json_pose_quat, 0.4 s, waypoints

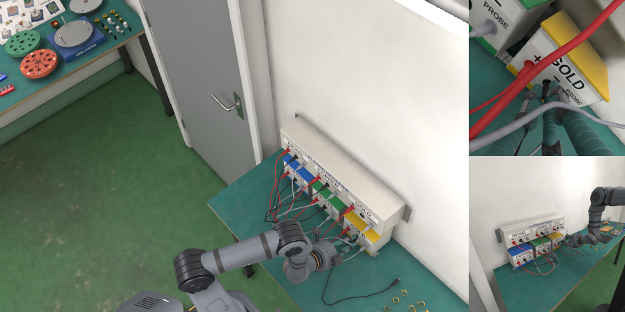R 108 -553 864, 1 -88 -47, 0 -47 88, 15. Base. Camera -430 100 2564, 53 -27 -80, -60 -79 -14
{"arm": {"position": [0.108, -0.553, 0.864], "rotation": [0.515, 0.857, 0.002, 0.004], "gripper": 0.015}, "base": [0.000, 0.000, 0.000]}

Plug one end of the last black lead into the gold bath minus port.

{"arm": {"position": [0.107, -0.571, 0.867], "rotation": [0.529, 0.849, 0.009, 0.005], "gripper": 0.000}}
